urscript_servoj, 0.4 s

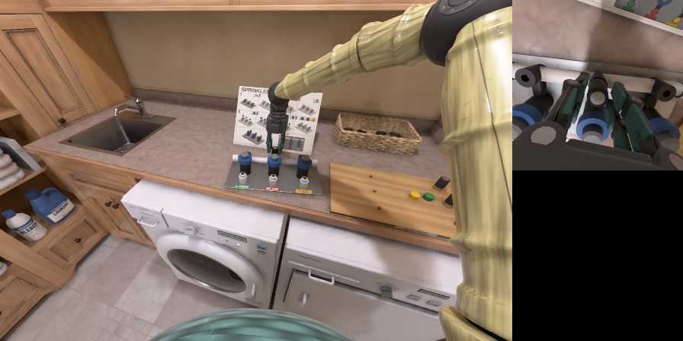R joints 129 7 35 82 -35 -60 50, 838 -10 101, -1 1 -100, -19 -98 0, 36. Torso joints 660. Base. Camera 135 8 558, 76 7 -65, 10 -100 0
servoj([2.2506, 0.1196, 0.6026, 1.4342, -0.6126, -1.0414, 0.8666])
rq_move(173)
set_torso([0.660])
set_base([0.000, 0.000, 0.0000])

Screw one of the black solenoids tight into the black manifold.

servoj([2.1760, 0.2120, 0.7584, 1.4334, -0.7966, -1.1242, 0.1259])
set_base([0.000, 0.000, 0.0001])
